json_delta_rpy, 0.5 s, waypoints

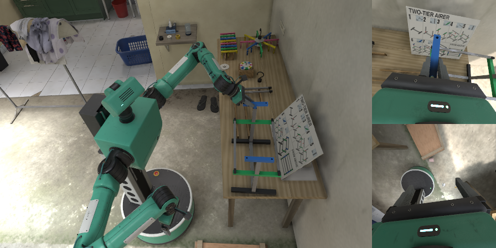R 405 -359 255, 0 0 -100, 0 -100 0, 110. L 626 314 352, 73 14 -67, 20 -98 0, 19. Base. Camera 706 -694 1340, -29 60 -75, 94 31 -11

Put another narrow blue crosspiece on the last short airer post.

{"right": {"position": {"x": -0.1, "y": -0.2, "z": 0.0}, "rotation": {"roll": 0.0, "pitch": -0.1, "yaw": 0.0}}, "left": {"position": {"x": 0.0, "y": 0.0, "z": -8.0}, "grip": 0.00}, "base": {"forward": 0.0, "left": -0.1, "turn_left": 0.0}}
